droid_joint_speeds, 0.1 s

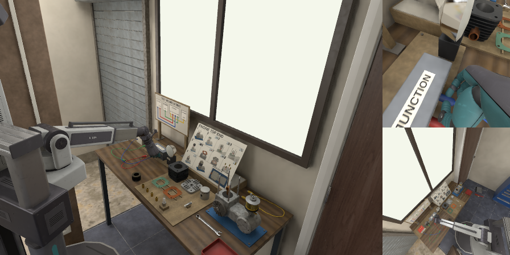R joints 8 72 178 157 62 -50, 737 -149 797, 51 16 -85, -42 -81 -40, 0, tips 16 37 105, 19 57 103, 7 33 70, -8 29 64, -17 31 57. Torso joints 706. Base. Camera -615 -978 1729, 84 35 -40, 40 -92 4

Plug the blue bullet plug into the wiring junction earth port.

[-0.01, -0.01, -0.023, 0.00, -0.01, 0.02, 1.00, 0.000, 0.000, 0.000, 0.000, 0.000, 0.000, 0.000, 0.000, 0.000, 0.000, 0.000, 0.000, 0.000, 0.000, 0.000, 0.000, 0.000, 0.000, 0.00]
